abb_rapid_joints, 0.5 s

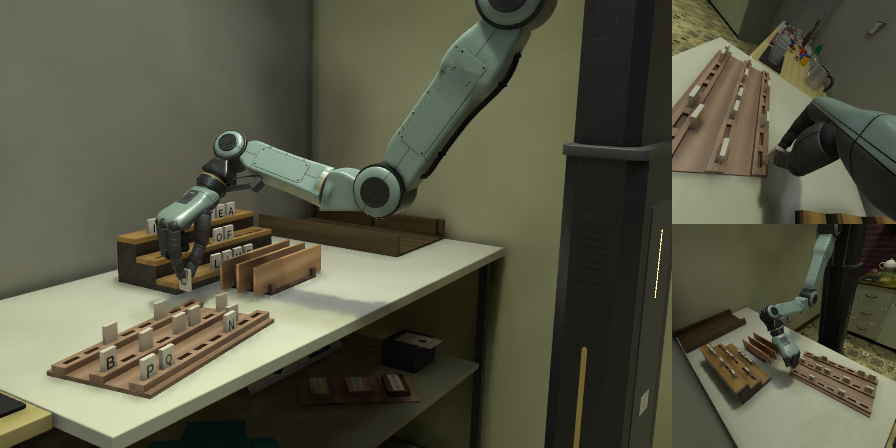R joints -10 28 77 38 -89 -66, 636 239 88, 1 6 -100, 16 99 6, 0, tips 19 45 149, 22 67 151, 8 54 78, -13 50 69. Torso joints 647. Base. Camera -456 1198 477, 59 -78 -20, -80 -60 1
MoveAbsJ [-10.4,27.8,76.9,37.7,-89.1,-65.6], vmax, fine, tool0;
g_MoveTo 0.0;
Set_thumb [19.3,45.0,148.7];
Set_index [21.7,67.1,150.7];
Set_middle [8.3,53.7,78.0];
Set_ring [-13.2,50.5,69.2];
Set_torso [646.9];
Set_base [0.0,0.0,0.0];

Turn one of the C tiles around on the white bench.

MoveAbsJ [-7.5,41.2,49.2,40.3,-89.2,-88.3], vmax, fine, tool0;
Set_thumb [20.5,54.1,146.1];
Set_index [22.9,58.2,147.9];
Set_middle [8.3,53.2,78.2];
Set_ring [-13.2,50.1,69.4];
